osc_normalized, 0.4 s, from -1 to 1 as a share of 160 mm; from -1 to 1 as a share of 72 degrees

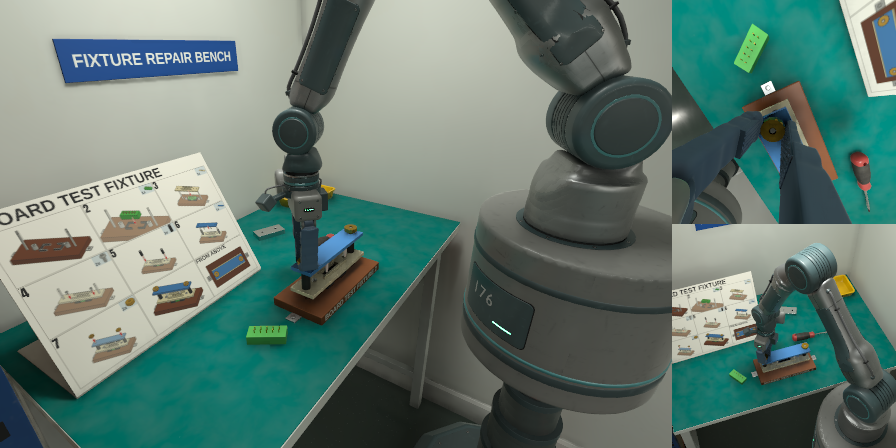R 444 -213 109, 0 0 -100, -5 -100 0, 28. Base. Camera 589 408 483, -29 -85 -43, -95 32 0

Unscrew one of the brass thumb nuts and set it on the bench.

[0.067, 0.036, -0.001, -0.002, 0.000, 0.588, 0.51, 0.000, 0.000, 0.000]
